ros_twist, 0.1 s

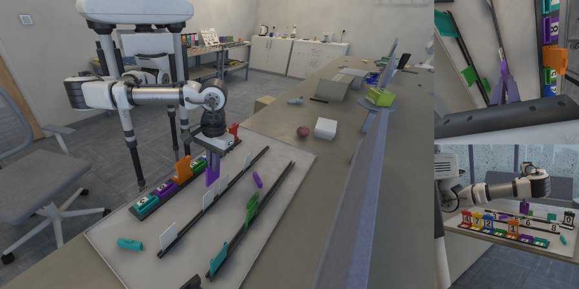R 733 39 172, 0 0 -100, -91 -42 0, 7. Base. Camera 1147 -172 567, -73 39 -56, 46 89 2

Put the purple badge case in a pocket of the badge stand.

twist: {linear: {x: -0.135, y: -0.185, z: 0.004}, angular: {x: 0.00, y: 0.00, z: 0.00}}
gripper: {position: 0.004}
cmd_vel: {linear: {x: 0.000, y: 0.000}, angular: {z: 0.00}}
